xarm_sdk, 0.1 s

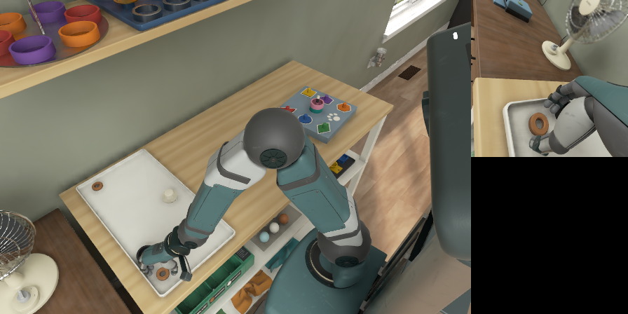R 435 263 31, 0 0 -100, 84 55 0, 52, tips 15 13 124, 23 80 125, 6 80 126. Base. Camera 16 422 898, 45 -53 -72, -78 -63 -2
arm.set_servo_cartesian([434.7, 263.1, 31.5, 179.9, -0.1, 123.1])
arm.set_gripper_position(459)
arm.move_thumb(14.9, 13.0, 124.4)
arm.move_index(23.4, 79.8, 125.5)
arm.move_middle(6.1, 80.0, 125.6)
base.move(0.0, 0.0, 0.0)

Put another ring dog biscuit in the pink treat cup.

arm.set_servo_cartesian([434.7, 263.3, 20.4, 179.9, 0.0, 123.0])
arm.set_gripper_position(394)
arm.move_thumb(14.9, 17.0, 124.4)
arm.move_index(23.4, 74.8, 125.5)
arm.move_middle(6.1, 75.0, 125.6)
base.move(0.1, 0.0, 0.0)
